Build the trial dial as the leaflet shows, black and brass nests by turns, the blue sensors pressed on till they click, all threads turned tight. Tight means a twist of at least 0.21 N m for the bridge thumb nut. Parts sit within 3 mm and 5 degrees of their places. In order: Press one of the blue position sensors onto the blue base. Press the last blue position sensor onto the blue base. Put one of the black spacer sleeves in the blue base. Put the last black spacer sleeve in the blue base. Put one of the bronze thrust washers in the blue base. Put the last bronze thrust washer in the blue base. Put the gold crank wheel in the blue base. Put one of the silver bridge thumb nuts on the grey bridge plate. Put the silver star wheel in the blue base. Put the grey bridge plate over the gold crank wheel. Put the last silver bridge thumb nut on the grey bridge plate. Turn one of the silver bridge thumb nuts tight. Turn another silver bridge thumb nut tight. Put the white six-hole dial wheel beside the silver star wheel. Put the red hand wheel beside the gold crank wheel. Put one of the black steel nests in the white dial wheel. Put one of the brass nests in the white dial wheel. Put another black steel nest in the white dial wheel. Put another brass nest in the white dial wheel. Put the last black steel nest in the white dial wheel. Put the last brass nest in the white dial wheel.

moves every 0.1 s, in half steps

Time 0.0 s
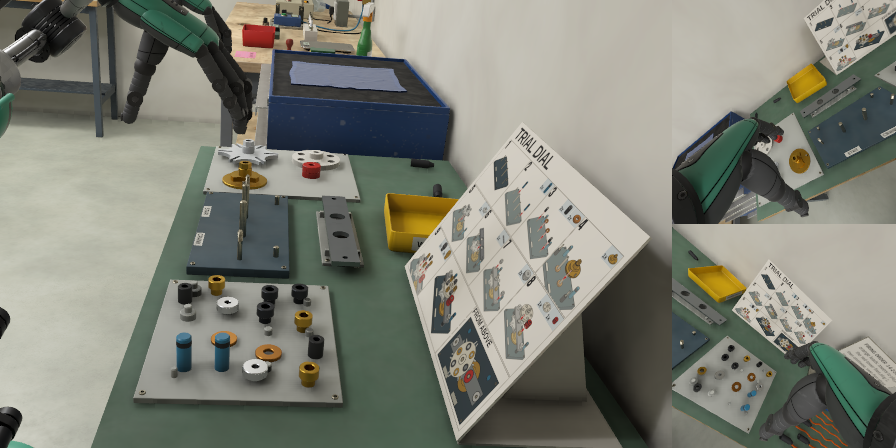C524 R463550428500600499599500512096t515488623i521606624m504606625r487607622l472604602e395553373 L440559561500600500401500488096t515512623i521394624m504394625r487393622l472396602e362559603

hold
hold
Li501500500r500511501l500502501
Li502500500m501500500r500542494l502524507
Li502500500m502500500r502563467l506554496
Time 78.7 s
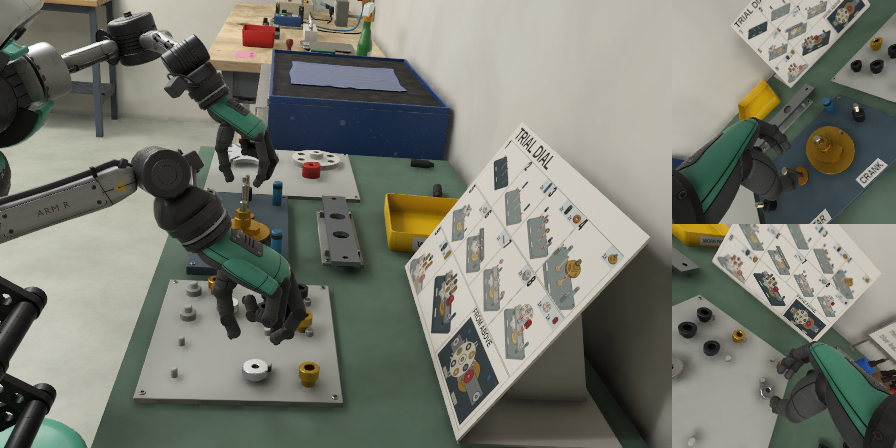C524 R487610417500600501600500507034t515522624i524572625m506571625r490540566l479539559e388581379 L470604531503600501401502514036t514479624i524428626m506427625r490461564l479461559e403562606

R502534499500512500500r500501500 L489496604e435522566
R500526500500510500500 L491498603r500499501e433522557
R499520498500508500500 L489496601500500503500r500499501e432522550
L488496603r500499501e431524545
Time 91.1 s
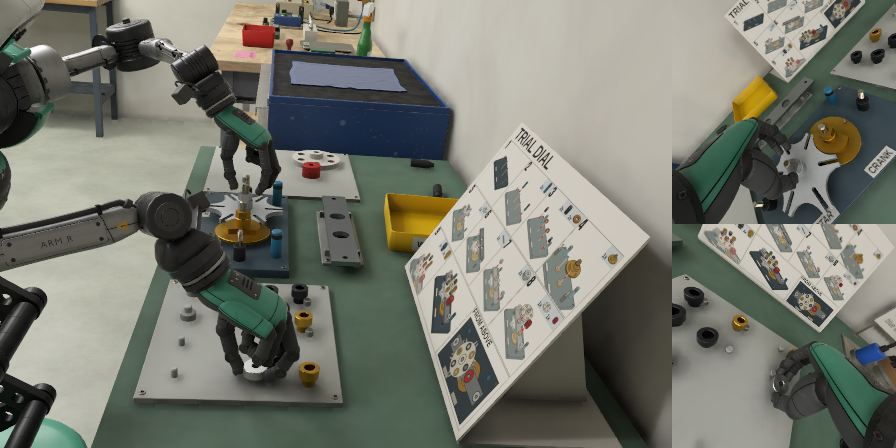C524 R487622416500600501600500500022t515529624i524566625m506565625r490543556l478541551e386583378 L471609533501600499402501518034t515478624i524429626m506429626r490458560l479461555e400566610

Rt502516495i499490497m500493497 L558454492501492502500t500511500i500489499m500488499r500501505l500500502e531472459
Rt502518495i498489497 L582480487500488500500r500500504e544488449
Rt502520494i498488497m500491497 L595498487500486500500r500500502l500500502e549494440
Rt502523492i498486496m500490496 L598504487500486500500i500499500
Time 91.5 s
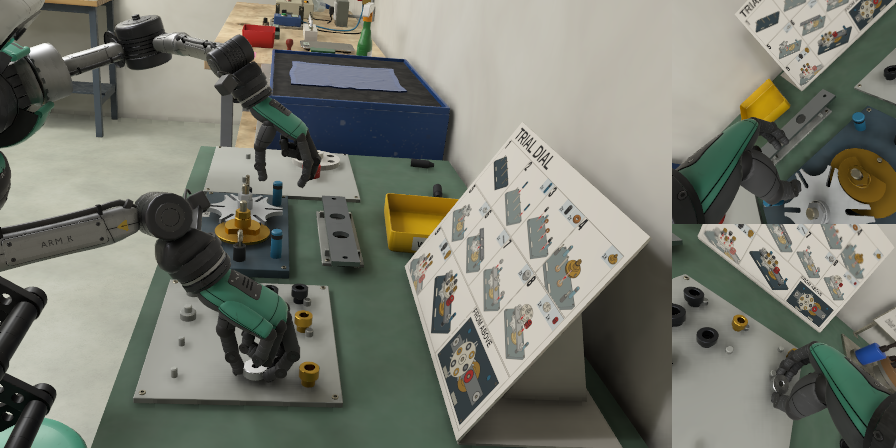C524 R487622416500600500600500500022t515529624i524566625m506565625r490543556l478541551e386583378 L489603530499600499400499509056t515488624i524418625m506417625r490460565l478461558e408562600

Rt502516495i499490497m500493498 L595510487500486497500l500500502
L592522487502486499500
Rt502517495 L588534488502486499500
Rt502519494i498488497m499491497 L576546490500486497500
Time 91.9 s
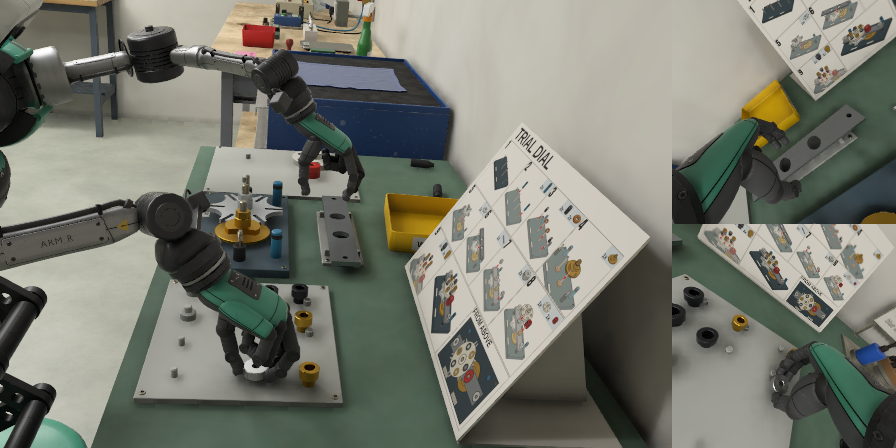C524 R487622416500600500600500500022t515529624i524566625m506565625r490543556l478541551e386583378 L508609527499600500400499499056t515489624i524418625m506417625r490460566l478461560e418565585

Rt503521493i498487496m499490496 L549550494500488497500
Rt502519494i498488497m500491497 L524544498500492497500e512512477
Rt502515495i498490497m500493497 L508528501e505506493
hold
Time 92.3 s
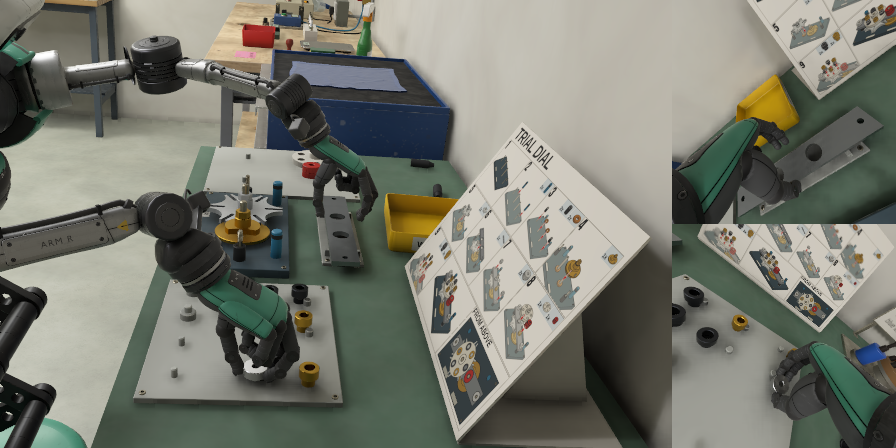C524 R487622416500600501600500500022t515528624i524566625m506565625r490543556l478541551e386583378 L513616527500600500400500495056t515489624i524418625m506417625r490460566l478461560e421568578

Rt502518495i498489497m500492497
Rt502516496i499490498m500494498 L498500501500498500500
hold
Ri499490497 L500500500500500500500
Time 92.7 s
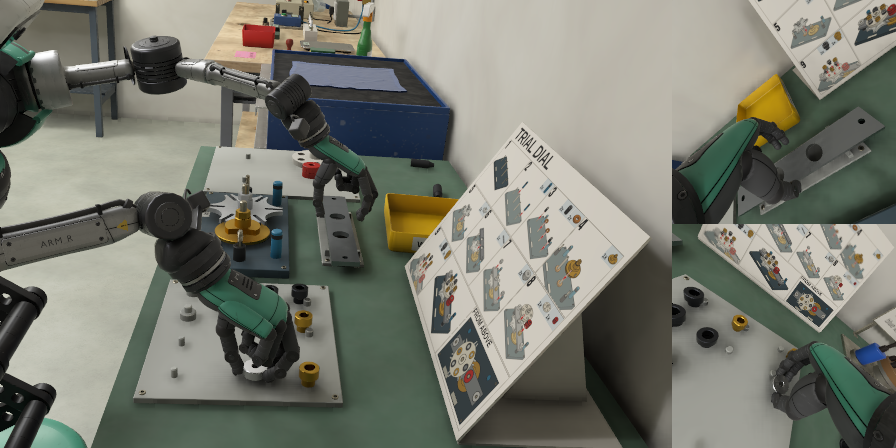C524 R487622416500600501600500500022t515528624i524566626m506565625r490543556l478541551e386583378 L513616527500600500400500494056t515489624i524418625m506417625r490460566l478461560e421569578

Rt502519494i498488496m500492497 L499502498
Rt503522493i498487496m500491496 L499512498
Rt502520494i498488497m500492497 L497524500
Rt502516496i499490497m500494498 L498528501
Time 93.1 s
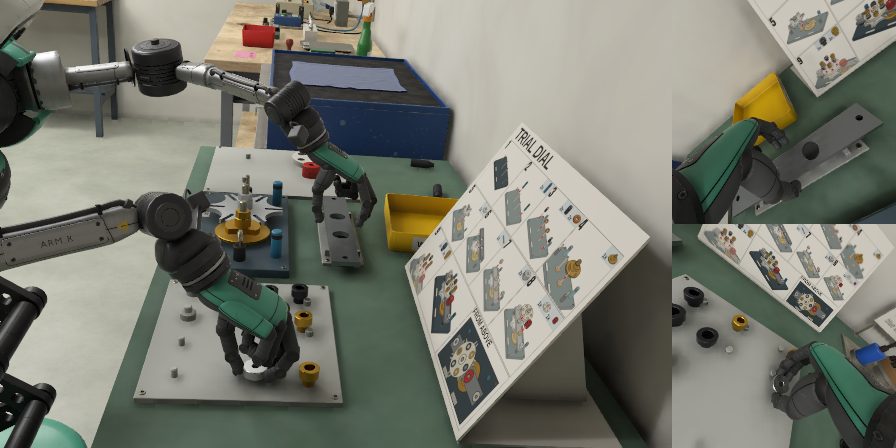C524 R487622416500600501600500500022t515528624i524566626m506565625r490543556l478541551e386583378 L513620527500600500400500494056t515489624i524418625m506417625r490460566l478461560e421570579

L498524501t500497500i500503500m500502500
Rt502518494i498489496m500492497 Lt500495500i500505500m500505500
Rt502521493i498488496 Lt500495500i500505500
Rt503523492i498487496m500490496 Lt500496500i500505500m500504500
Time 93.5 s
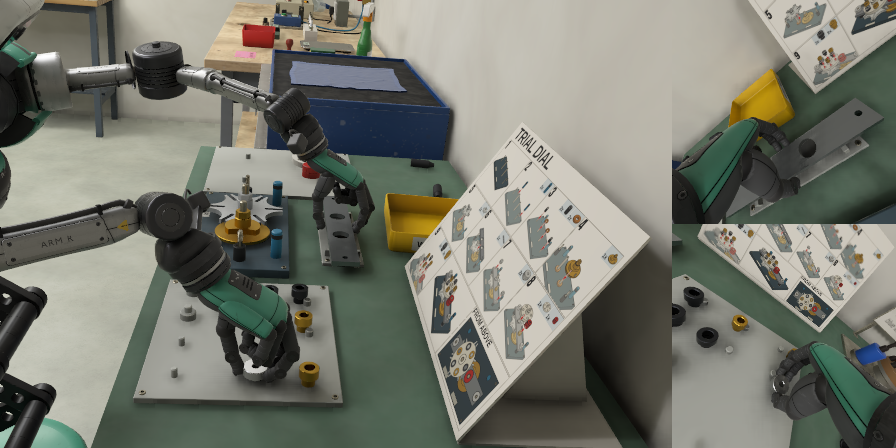C524 R487622416500600501600500500021t515529624i524566625m506565625r490543556l478541551e386583378 L513622527500600500400500494047t515484624i524423625m506422625r490460566l478461560e421571579

Rt502516495i499490497m500493497 Lt500496500i500505500m500504500
Lt500496500i500499500m500504500
Lt500501500i500499500m500504500
Rt502518494i498489497 Lt500496499i500503500m500501500
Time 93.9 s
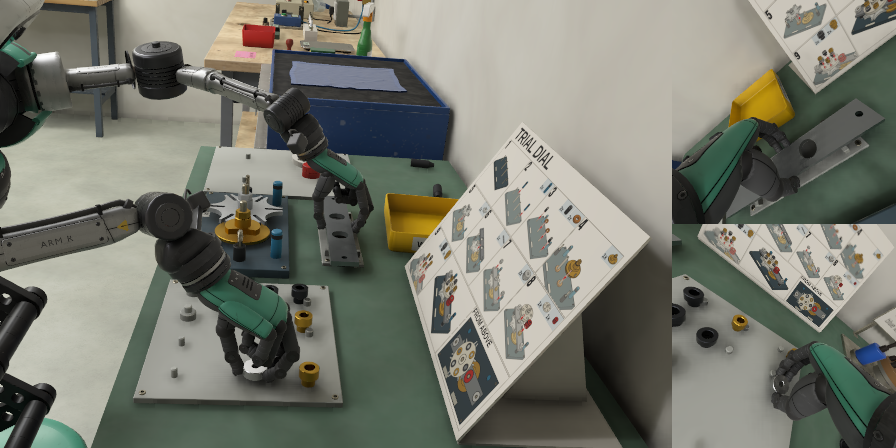C524 R487622416500600501600500500022t515528624i524566625m506565625r490543556l478541551e386583378 L513622527500600500400500494045t515483625i524423625m506425625r490460566l478461560e421571579

Rt503521494i498488497m500491497 Lt501484497i499509499m500506498r500500498l501500498
Rt502518495i498489497m500492498 Lt502473494i499513498m500511497r500500497
Rt502515496i498490497m500494498 Lt502471492i499514497m500513496l501499497
Rm500493497 L500500500t502471492i499516497m500514496r500500497
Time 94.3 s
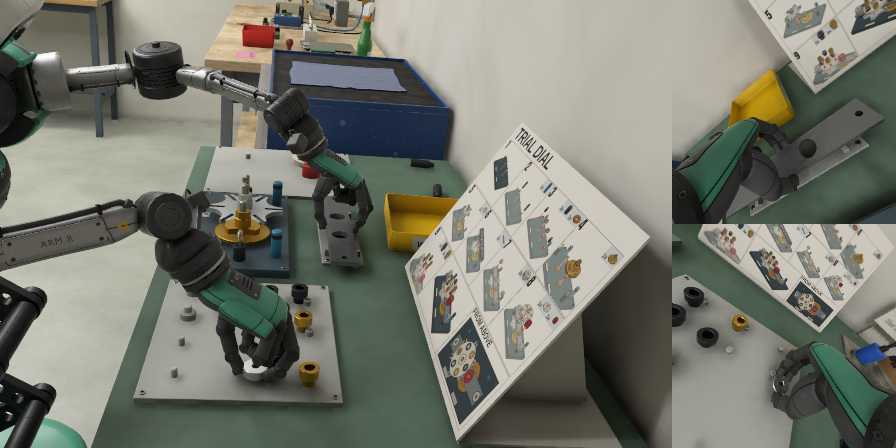C524 R487622416500600501600500500022t515528624i523566625m506565625r490543556l478541551e386583378 L513622527500600500400500494041t515480624i524425625m506425625r490460563l479460557e421571579

Lr500500497l501500498
Rt502516495i499490497 Lr500500497l500500498
Lr500500497l500500498
hold
Lr500499497l500499498
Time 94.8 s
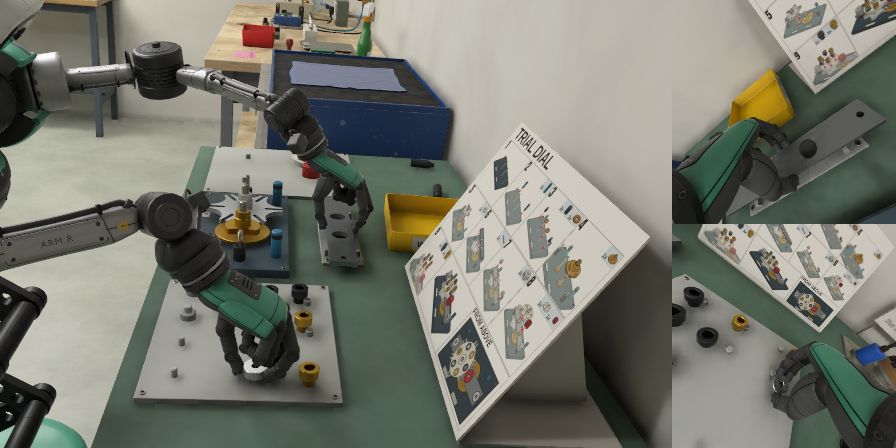C524 R487622416500600501600500500022t515528624i524566625m506565625r490543556l478541551e386583378 L513622527500600500400500494040t515481624i524426626m507425625r491460559l479460554e421571579

hold
hold
L499490498t503471492r499499499l500499498
L497476500
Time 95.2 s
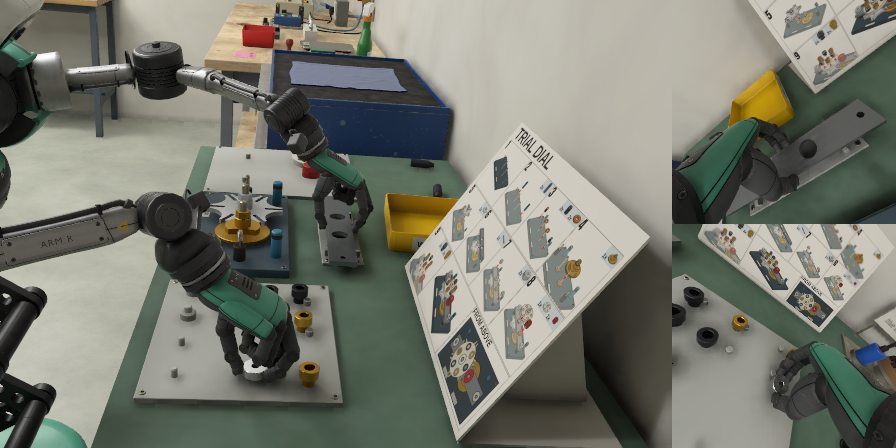C524 R487622416500600501600500500022t515528624i524566625m506565625r490543556l478541551e386583378 L513622527500600500400500494040t515481624i525426626m507425625r490459557l478459552e421571579

L490454500
Rt501519494i499489497 L479436499r500498499
Rt501516495i499491497m500494498 L455430495e482460525
L431440494e475458539
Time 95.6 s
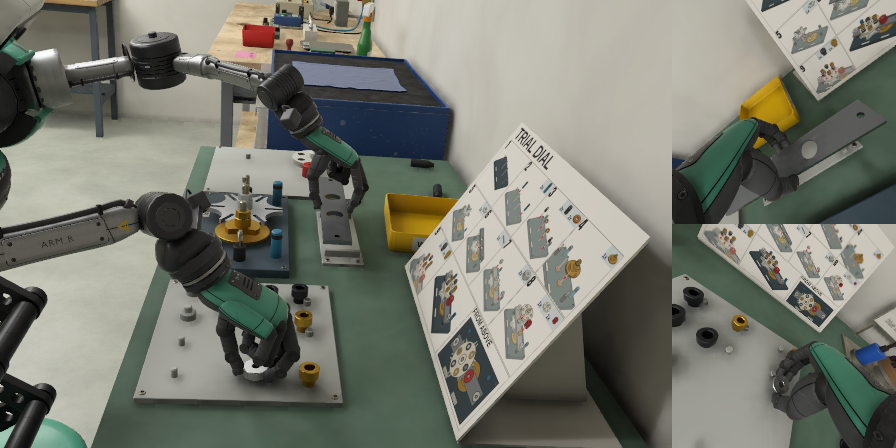C524 R487622416500600501600500500022t514528624i524566625m506565625r490543556l478541551e386583378 L508611526500600500400500494040t515481624i525426626m507425625r490457556l478458551e419566582

Rt502518495i498489497m500492497 L415456494e471468547
Rt502516496i498490498m500493498 L407470493e471478547
Rt502518495i498489497m500492497 L404482493e471482544
Rt502516495i498490497m500493497 L403492491e470486540
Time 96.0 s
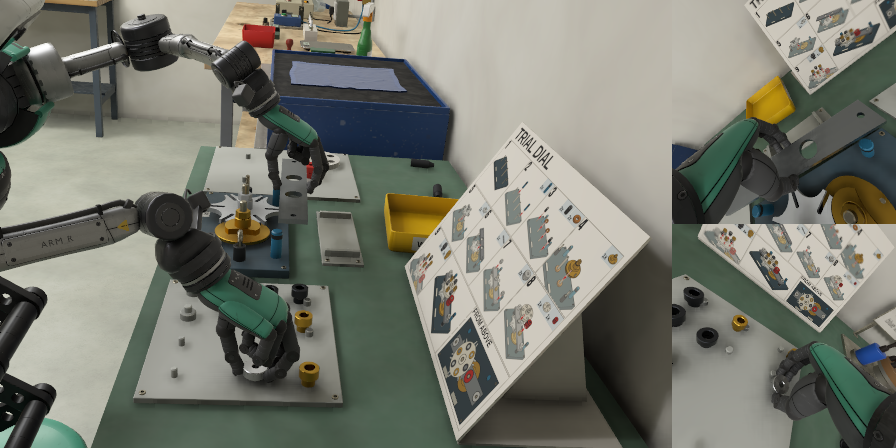C524 R487622416500600501600500500022t515528624i523566625m506565625r490543556l478541551e386583378 L489604524501600500400501494040t515481624i525426626m507425625r490457556l478458551e413560592

Rt503518495i499489497m500492497 L404498493e472488535
Rt503521493i499488496 L410504493e479494528
Rt502516495i499490497m500494497 L438520496t504471492e487502519
Rt502517495m500493497 L472530497
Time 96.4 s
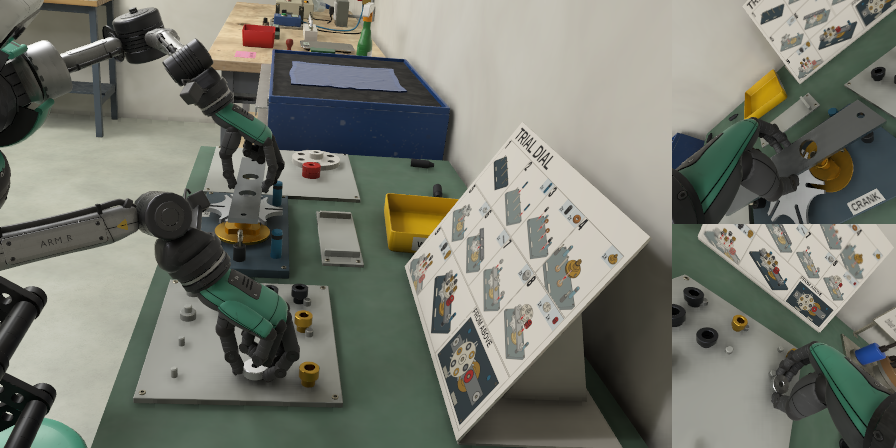C524 R487622416500600501600500500022t515529624i524566625m506565625r490543556l478541551e386583378 L472605523501600500400501494040t515481624i525426626m507425625r490457556l478458551e408559599

Rt502516496 L492524499
Rt502518495i498489497
Rt503521493i498488496m500491497 L497498500501500502500
Rt503523492i498487496m500490496
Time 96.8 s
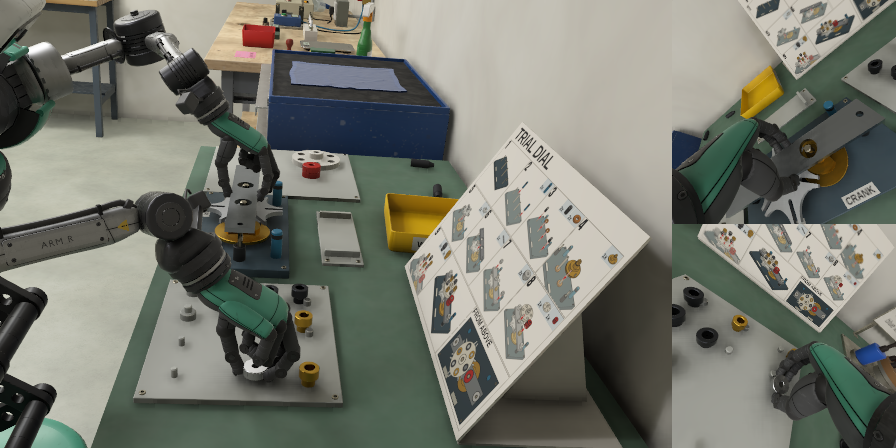C524 R487622416500600501600500500022t515528624i524566625m506565625r490543556l478541551e386583378 L471609523500600500400500494040t516481624i525426626m507426625r490457556l478458551e408560599

Rt502516495i498490497m500494498
Rt502517495m500493498
Rt503519494i498489497m500492497 L501500502497500500500
Rt502516496i499490498m500493498 L500504503
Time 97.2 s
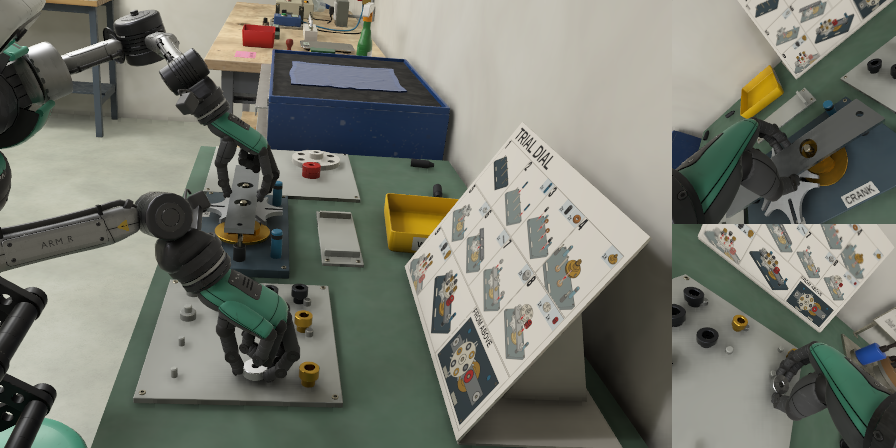C524 R487622416500600501600500500022t515528624i523566625m507565625r490543556l478541551e386583378 L471609523499600500400499494040t516481624i525426626m507426625r490457556l478458551e408560599

Ri499490497 L498508501
Rt502517495 L499512498
Rt503520494i498488497m499492497 L499508498
Rt503522493i498488496m499491496
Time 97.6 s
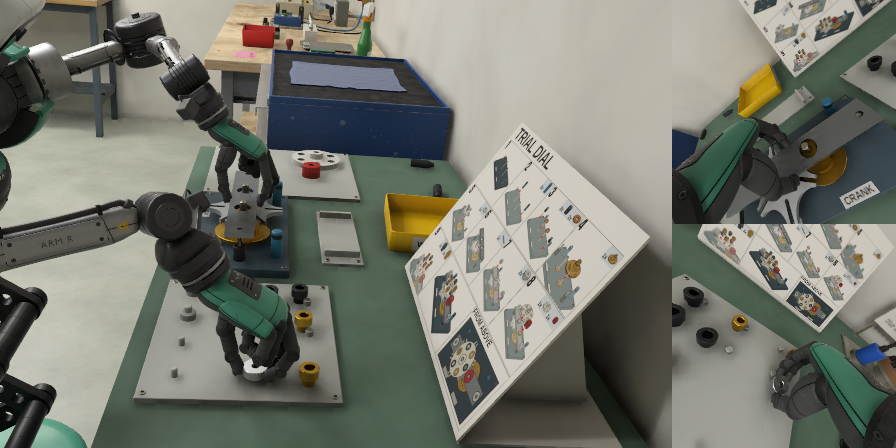C524 R487622416500600501600500500022t515528624i524566625m507565625r490543556l478541551e386583378 L471611523499600499400499494040t516481624i525426626m507426625r490457556l478458551e408561599

Rt503523492i498487496m500490496
hold
L500500500
L500510500
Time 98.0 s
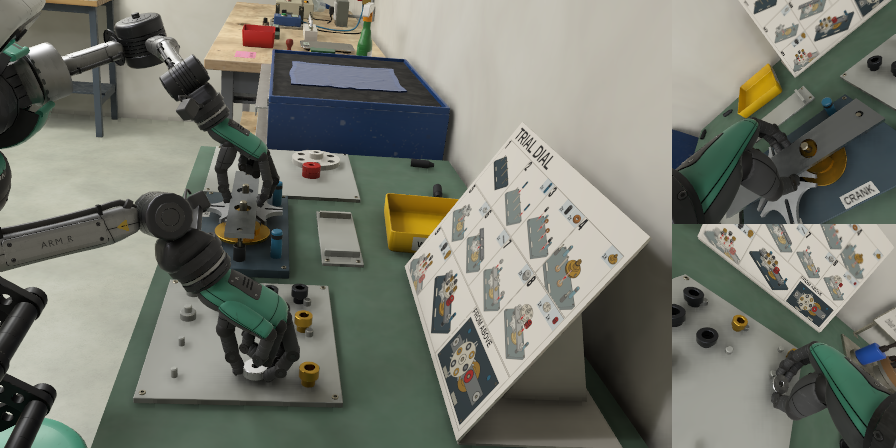C524 R487622416500600501600500500021t515529624i524565625m507565625r490543556l478541551e386583378 L471611523500600499400500494040t516481624i525426626m507426625r490457556l478458551e408561599

R498498501 L498524501500498500500t502478495i498512498m499510497
R500488503 L498526501t501492499i499504499m500504499
R498474507500498500500 L498518501t500501500i500499500m500499500
R495454525500494500500t503519494i498489497m499492497 L498508501t500501500m500499500
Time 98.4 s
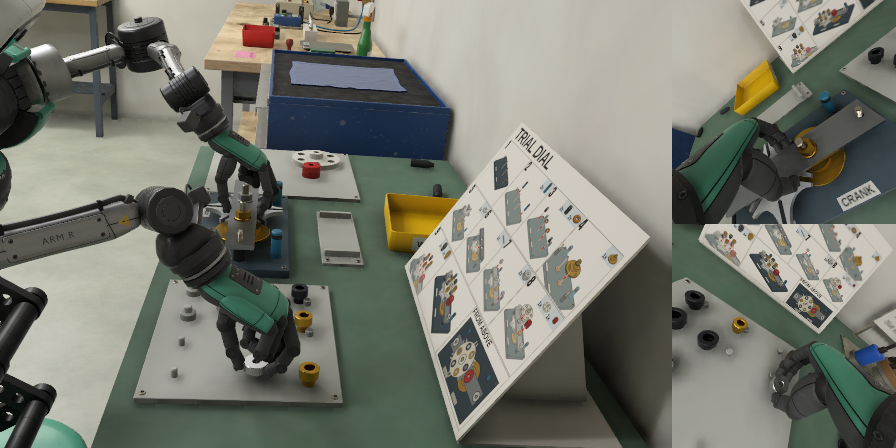C524 R487620417500600501600500500021t515529624i524565625m507565625r490543556l478541551e387583378 L471616523500600499400500494043t516482625i524425626m506425625r490457556l478458551e409563600

R492440548500492500500t502516496i498490497m499494498 Lt500501500i500498500m500498500
R490442573500490500500t502517495m500493497e531486513 Lt500502500i500498500m500498500
R487452593500488500500t502519494i498488496m500492497 L500496500t500506500i500495500m500495500r500501501l500501501
R485462602500488500500t503522493i498487496m500491497 L500476500m500495500r500501502
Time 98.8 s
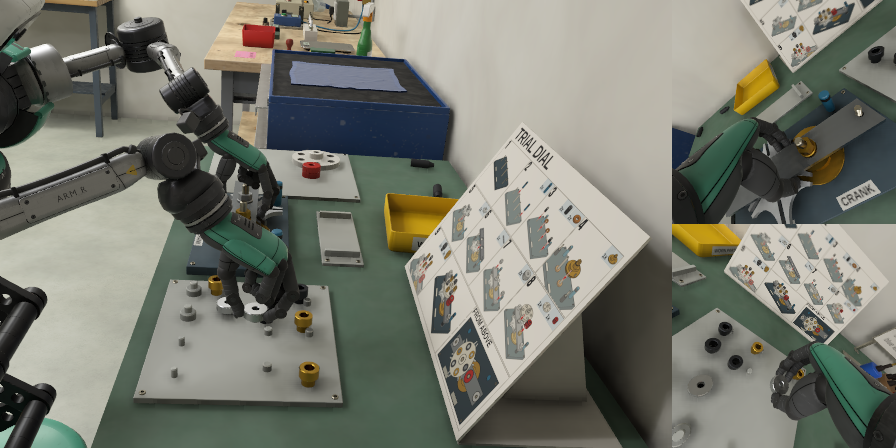C524 R485608431500600501600500508022t515528624i524565625m506564625r490543556l478541551e393581381 L471616523500600499400500493049t516485625i524421626m506421625r490457556l478459551e409563600

R483472603500488500500t503523492m500491496 L498454504500502500500t499495500i499504500m500503500r500503510l501502509
R485478605500488500500 L498432520500506500500t499494500i499505500l501502508
R485482605500488500500e552488535 L494422541500510500500t500494500i500506500m500505500e464476532
R484484608500488500500 L493430568500514500500t500496500i500504500m500505500e449486549
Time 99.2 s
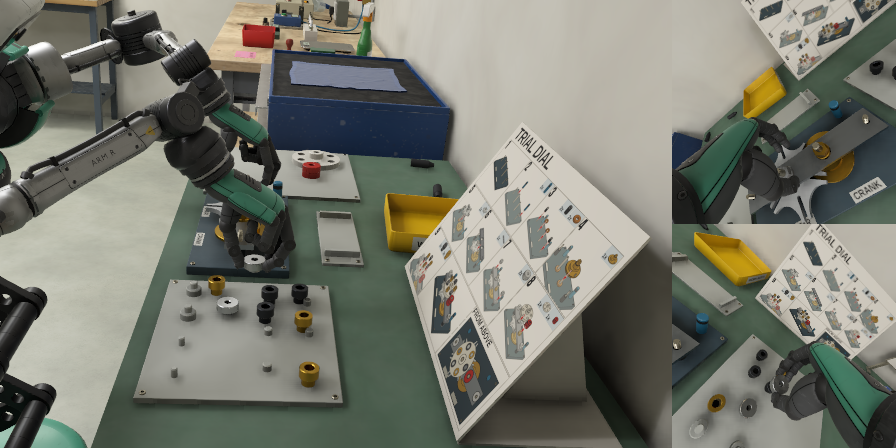C524 R482604454500600500599500516021t515529624i524566625m506564625r490543556l478541551e404579387 L471604527499600499400499497043t515482625i524425626m506424625r490460565l479461559e405560603

R483486609500488500500t502519494i498488496m500492497 L491446587500514500500t500493499i500504499m500503499e440500559
R483492609500488500500t502516496i498490497m500494498 L488464597500514500500t500499500i500502500m500501500
R484492608502488499500 L489472601500514500500t500494499i500504500m500503500
R486492607503488500500t502516495 L488482603500514500500t500501500i500499500m500501501
